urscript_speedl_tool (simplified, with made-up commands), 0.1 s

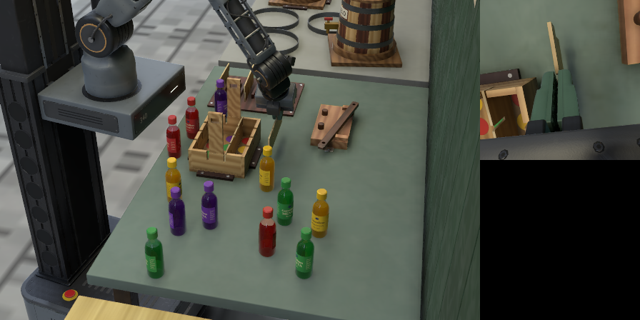R 93 895 1545, 11 87 47, 97 0 -23, 2. Base. Camera 993, 0 56 83, 100 1 0

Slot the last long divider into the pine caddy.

speedl(in_tool([0.142, -0.050, -0.166, 0.00, 0.00, 0.00]), a=5)
rq_move(255)
set_base([0.000, 0.000, 0.00])
